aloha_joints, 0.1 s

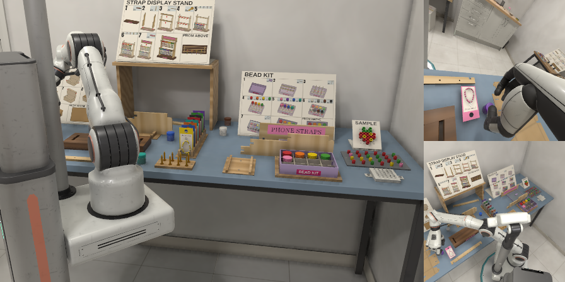R joints -83 45 59 2 109 -146, 1 635 98, -4 -2 -100, -99 -17 4, 16, tips 24 40 154, 24 93 156, 9 62 105, -14 57 94, -30 55 84. Torso joints 401. Base. Camera -269 -929 543, 54 77 -34, 82 -57 1
[-1.453, 0.780, 1.033, 0.042, 1.902, -2.549, 0.12, 0.024, 0.040, 0.154, 0.024, 0.093, 0.156, 0.009, 0.062, 0.105, -0.014, 0.057, 0.094, -0.030, 0.055, 0.084, 0.401, 0.000, 0.000, 0.000]

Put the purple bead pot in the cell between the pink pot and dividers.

[-1.487, 0.894, 0.907, 0.022, 1.939, -2.599, 0.12, 0.024, 0.040, 0.155, 0.024, 0.093, 0.156, 0.009, 0.062, 0.104, -0.014, 0.057, 0.094, -0.030, 0.055, 0.084, 0.401, 0.000, 0.000, 0.000]
